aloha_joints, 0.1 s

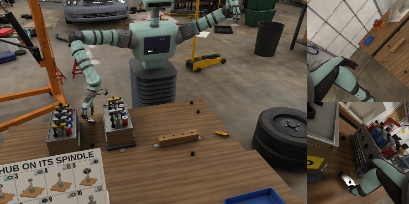R joints 92 95 -122 108 -154 53 -84, 454 -510 43, 0 0 -100, 71 -70 0, 31, tips 13 18 104, 20 61 105, 5 61 105. L joints 128 88 -66 92 142 -125 79, 458 316 536, 0 0 -100, -100 0 0, 81, tips 13 10 103, 18 -89 104, 3 -90 105. Torso joints 215. Base. Camera 1622 -443 834, -82 22 -53, 27 96 -1
[2.232, 1.530, -1.158, 1.602, 2.477, -2.175, 1.376, 1.00, 0.013, 0.010, 0.103, 0.018, -0.089, 0.104, 0.003, -0.090, 0.105, 1.611, 1.657, -2.138, 1.890, -2.694, 0.922, -1.458, 0.38, 0.013, 0.018, 0.104, 0.020, 0.061, 0.105, 0.005, 0.061, 0.105, 0.215, 0.000, 0.000, 0.000]

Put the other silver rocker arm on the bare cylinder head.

[2.232, 1.530, -1.158, 1.602, 2.477, -2.175, 1.376, 1.00, 0.013, 0.010, 0.103, 0.018, -0.089, 0.104, 0.003, -0.090, 0.105, 1.600, 1.651, -2.137, 1.884, -2.700, 0.912, -1.448, 0.39, 0.013, 0.017, 0.104, 0.020, 0.060, 0.105, 0.005, 0.061, 0.105, 0.215, 0.000, 0.000, 0.000]
